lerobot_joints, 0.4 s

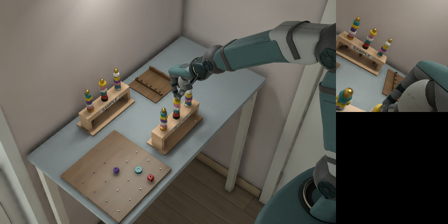R joints -4 12 120 10 9, 572 60 175, 1 9 -100, 100 -4 1, 0, tips 15 39 125, 17 50 125, 6 44 67. Torso joints 581. Base. Camera -91 673 1090, 51 -44 -74, -64 -76 2
{"j1.pos": -4.5, "j2.pos": 12.3, "j3.pos": 119.6, "j4.pos": 10.3, "j5.pos": 8.7, "grip.pos": 0, "thumb_x.pos": 15.2, "thumb_y.pos": 39.2, "thumb_z.pos": 124.5, "index_x.pos": 16.9, "index_y.pos": 50.2, "index_z.pos": 125.3, "middle_x.pos": 6.4, "middle_y.pos": 44.2, "middle_z.pos": 67.0, "t1.pos": 581.4, "forward.pos": 0.0, "left.pos": 0.0, "turn_left.pos": 0.0}

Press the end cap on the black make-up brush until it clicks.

{"j1.pos": -4.5, "j2.pos": 11.4, "j3.pos": 119.2, "j4.pos": 12.1, "j5.pos": 8.6, "grip.pos": 2, "thumb_x.pos": 15.0, "thumb_y.pos": 31.9, "thumb_z.pos": 124.5, "index_x.pos": 15.3, "index_y.pos": 63.0, "index_z.pos": 126.4, "middle_x.pos": 6.4, "middle_y.pos": 43.3, "middle_z.pos": 72.9, "t1.pos": 581.1, "forward.pos": -0.2, "left.pos": 0.0, "turn_left.pos": 0.0}
